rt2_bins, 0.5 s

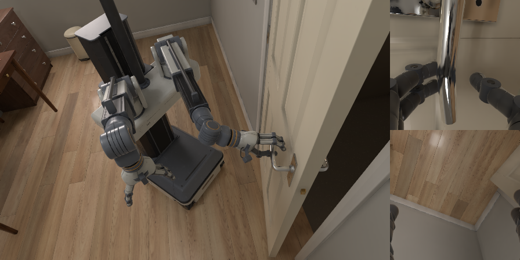R 504 -428 1065, 1 0 -100, 31 95 0, 126, tips 0 -75 146, 12 74 147, -12 74 147. L 747 -63 1005, 77 49 -41, -34 -24 -91, 32, tips 0 25 145, 12 -24 146, -12 -24 146. Camera 894 -534 1730, -48 42 -77, 78 60 -15

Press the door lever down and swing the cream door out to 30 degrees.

0 128 128 128 128 128 128 0 128 128 128 128 128 128 128 128 128 137 124 96 92 105 131 239 128 122 127 128 133 128 128 134 128
